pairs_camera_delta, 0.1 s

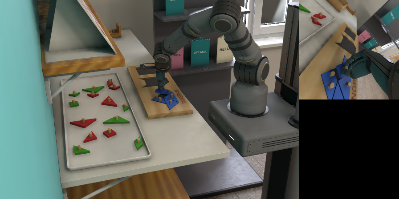R 48 -53 1625, 3 90 44, 8 -44 89, 6, tips 13 30 104, 21 50 105, 5 47 105. Base. Camera 736, -3 -90 -44

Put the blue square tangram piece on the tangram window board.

position x=+5 y=+0 z=+2 rotation rx=+0.2 ry=+1.1 rz=+0.2 grip=-3 thumb thumb_x=+1 thumb_y=+2 thumb_z=-1 index index_x=+0 index_y=-2 index_z=+0 middle middle_x=+0 middle_y=+0 middle_z=+0 | base forward=+0 left=+0 turn_left=+0.0
